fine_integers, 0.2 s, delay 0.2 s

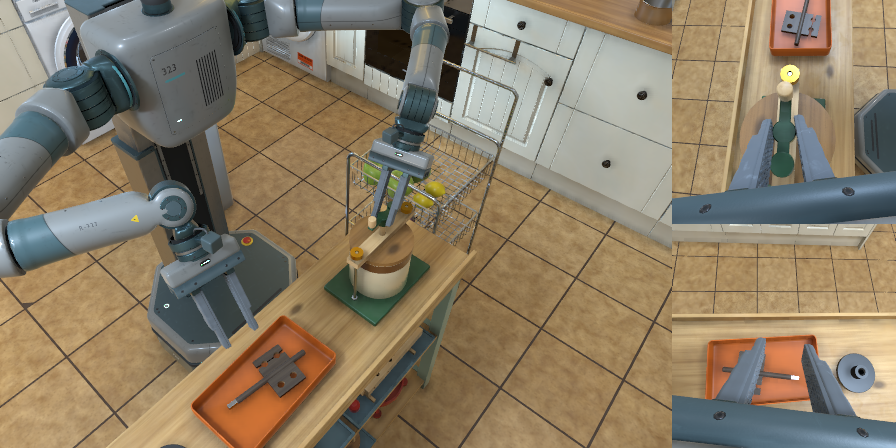R 613 -339 281, 54 -10 -84, -18 -98 -1, 46. L 629 79 245, 9 -49 -87, -98 -18 0, 27. Base. Camera 1048 -582 1090, -43 51 -75, 77 64 0
61328,-33923,28105,29544,-2776,8757,4607,62910,7935,24456,21138,-17594,5663,2662,0,0,0

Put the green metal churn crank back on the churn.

61311,-33940,28116,29545,-2778,8757,4607,62890,8011,23922,21045,-17674,5654,37,11,-10,-1
